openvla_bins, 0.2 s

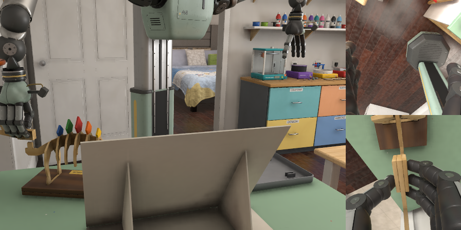R -437 46 889, 2 97 24, -11 24 -96, 13, tips 0 -18 145, 23 13 147, 0 13 147, -23 8 146. L 535 -273 1381, -1 97 25, -69 17 -70, 126, tips 0 76 145, 23 -74 147, 0 -74 147, -23 -74 147. Base. Camera 439, 1 -97 -25

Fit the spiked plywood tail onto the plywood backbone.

127 131 128 126 128 128 0 128 128 128 128 128 128 128 128 128 128 128 128 128 128 128 128 128 128 255 128 128 128 128 128 128 128 128 128 128 128 128 128 128 128
